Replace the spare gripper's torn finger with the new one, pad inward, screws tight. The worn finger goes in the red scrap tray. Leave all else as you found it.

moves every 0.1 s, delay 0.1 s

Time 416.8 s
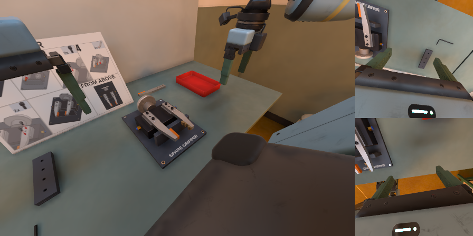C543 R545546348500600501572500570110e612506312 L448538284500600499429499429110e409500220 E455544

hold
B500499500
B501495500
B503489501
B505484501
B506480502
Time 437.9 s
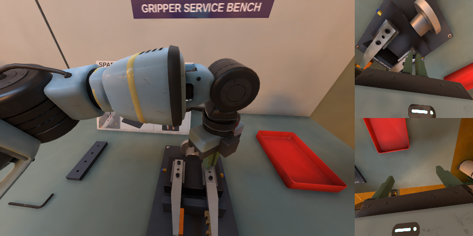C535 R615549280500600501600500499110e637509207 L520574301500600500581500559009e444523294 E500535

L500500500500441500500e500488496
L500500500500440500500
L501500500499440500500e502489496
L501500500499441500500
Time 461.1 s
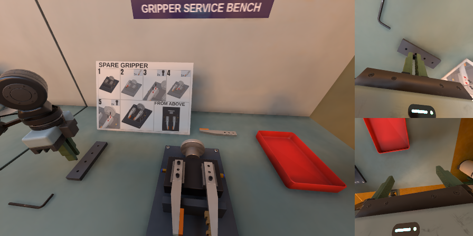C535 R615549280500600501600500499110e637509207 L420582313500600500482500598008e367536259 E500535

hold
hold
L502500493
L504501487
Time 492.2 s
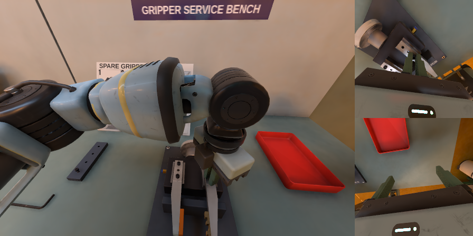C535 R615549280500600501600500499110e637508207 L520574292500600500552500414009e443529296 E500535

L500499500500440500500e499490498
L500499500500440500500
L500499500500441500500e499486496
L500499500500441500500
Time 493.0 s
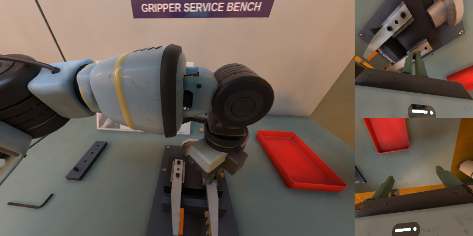C535 R615548280500600501600500499110e637509207 L520574292500600500576500565009e443521294 E500535

L500499500499441499500e500488496
L501499500500441499500
L501499500500441500500e501484494
L500499500500441500500
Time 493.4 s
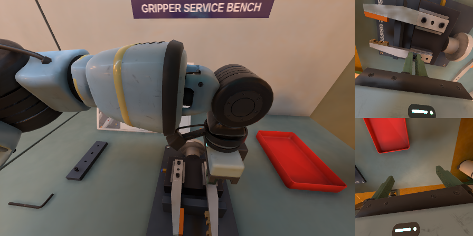C535 R615549280500600501600500499110e637509207 L520574292500600500498500600009e443516292 E500535

L500499500500441500500e501484493
L500499500499441500500
L501499500500441499500e502483491
L501499500500441500500
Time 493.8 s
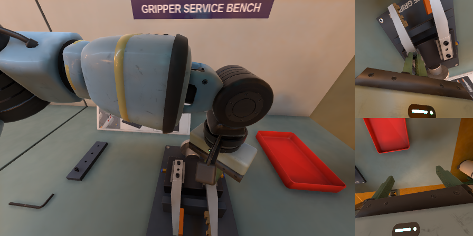C535 R615549280500600501600500499110e637509207 L520574292500600500421500561009e443510289 E500535

L501500500500441500500e504481489
L501500500500441500500
L501500500500440500500e505482488
L501500500500440499500
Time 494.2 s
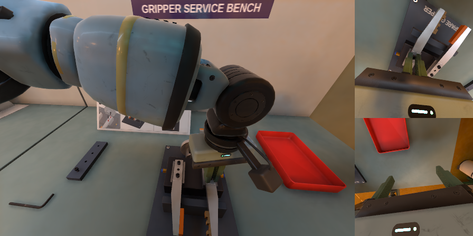C535 R615549280500600501600500499110e637509207 L520574292499600500403499476009e445502285 E500535

L501500500500441499500e507481485
L501500500500441500500
L501500500500453500500
L501500500500476500500
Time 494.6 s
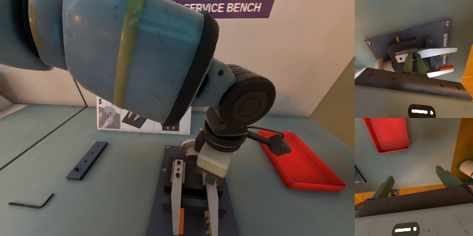C535 R615549280500600501600500499110e637509207 L520574292500600500456500410009e448494279 E500535

hold
hold
L501500499500525500510e489523520
L501500499500550500500e482543534
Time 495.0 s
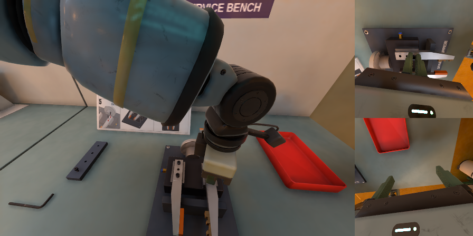C535 R615549280500600501600500499110e637509207 L520574292499600500464500407009e449493277 E500535

L500500500500559499500
L499500501500560500500
L500500500500560500500
L500500500500560500500e498516508
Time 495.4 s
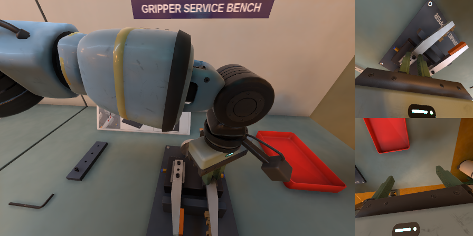C535 R615549280500600501600500499110e637509207 L520574292500600500405500468019e444508288 E500535

L499500501500559500500
L500500500501559500500
L500500500501559500500e500514506
L500500500500559501500
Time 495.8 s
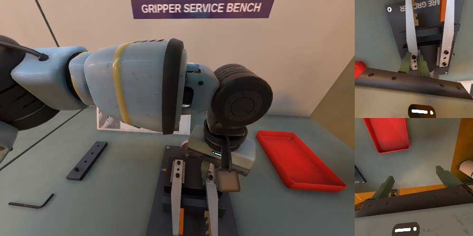C535 R615549280500600501600500499110e637509207 L520574292501600500416500555019e442515292 E500535

L500500500500559501500e501512504
L500501500500559500500
L500500500500556500500e500506502
L500500500500553500500
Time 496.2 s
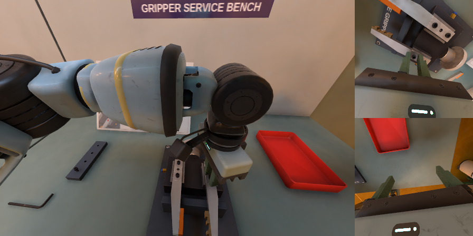C535 R615549280500600501600500499110e637509207 L520574292500600500489500599019e443521294 E500535

L500500500501554500500e500506502
L500501500501556500500
L500500500500558500500e501508502
L500500500500560500500
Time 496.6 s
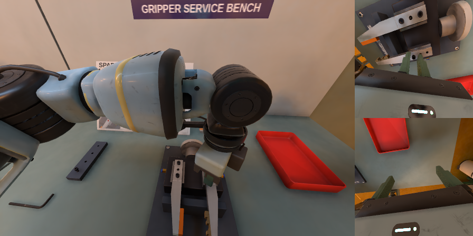C535 R615549280500600501600500499110e637509207 L520574292500600500566500575019e443524295 E500535

L500500500501559500500
L500500500501559500500e501508502
L500500500500559500500
L500500500500559500500
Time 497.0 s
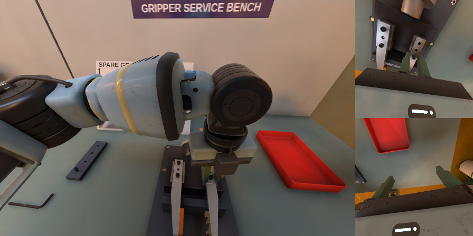C535 R615549280500600501600500499110e637509207 L520574292500600500600500495019e443528296 E500535

L500501500500559500500e501510502
L500500500501559500500
L500500500501559500500e502506502
L500501499500559500500
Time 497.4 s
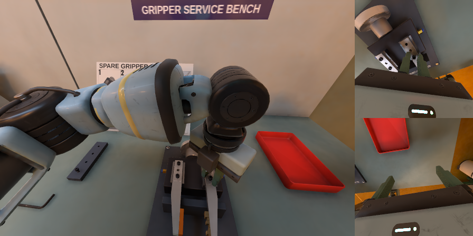C535 R615550281500600501600500499110e637509207 L520575292500600500559500419019e444533297 E500535

L500500500500542500500
L500500500500518500500
hold
hold
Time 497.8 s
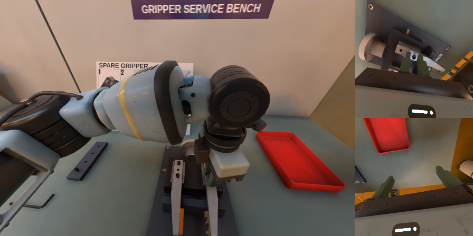C535 R615549280500600501600500499110e637509207 L520575292500600500513500401019e444535297 E500535

Re499500500 L500500500500475500481e497479497
L500500500500450500500
L500498500500441500500e497484497
L500499500500441500500
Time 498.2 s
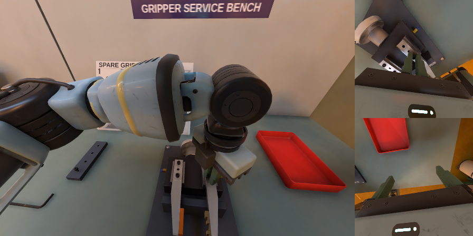C535 R615549280500600501600500499110e637509207 L520574292500600500558500418009e443529296 E500535

L500499500500441500500e499488497
L500499500499441500500
L500499500500440500500e498489497
L500499500500441500500e499486496
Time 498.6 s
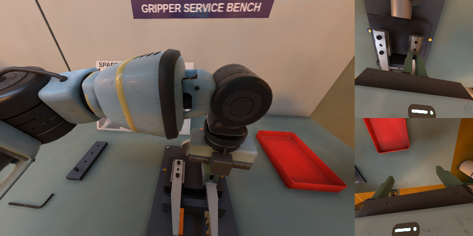C535 R615549280500600501600500499110e637509207 L520574292500600500600500493009e443525295 E500535

L500499500500444500500
L500499500500447500500
L500499500500446500500
L500499500500443500500
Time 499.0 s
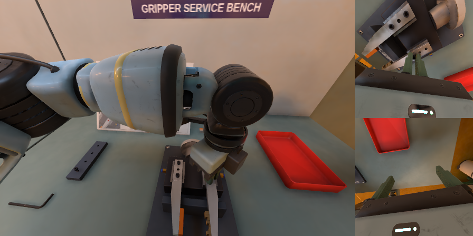C535 R615549280500600501600500499110e637509207 L520574292500600500571500570009e443520293 E500535

L500499500500441500500
L500499500500441500500e500487495
L500499500500441500500
L500499500500441500500e501483493
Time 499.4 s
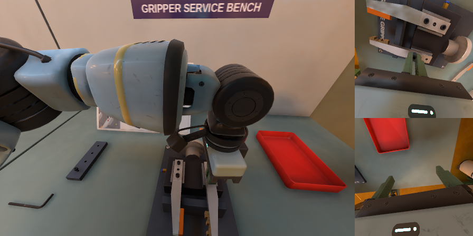C535 R615549280500600501600500499110e637509207 L520574292500600500491500600009e443516292 E500535

L500499500500441499500
L501499500500441499500e502484492
L500499500500441500500
L501499500500441500500e504482490
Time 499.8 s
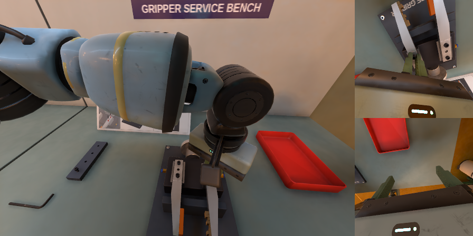C535 R615549280500600501600500499110e637509207 L520574292500600500417500555009e443509289 E500535

L501499500500441500500e504480488
L500500500500441499500
L500500500500441499500e505481487
L500500500499441500500
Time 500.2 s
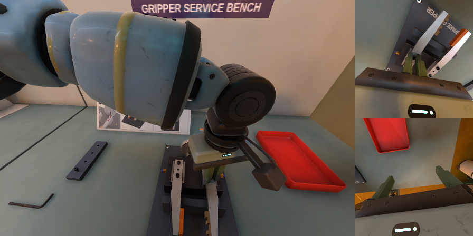C535 R615549280500600501600500499110e637509207 L520574292500600500405500470009e445501284 E500535

L500500500499441500500e508481485
L500500500500442500500
L500498500500458500500
L500497500500482500500
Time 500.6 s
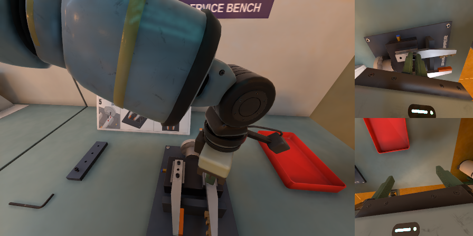C535 R615549280500600501600500499110e637509207 L520574292500600500461500408009e448493278 E500535

L500498500e498501501
Le498503502
hold
L500499500
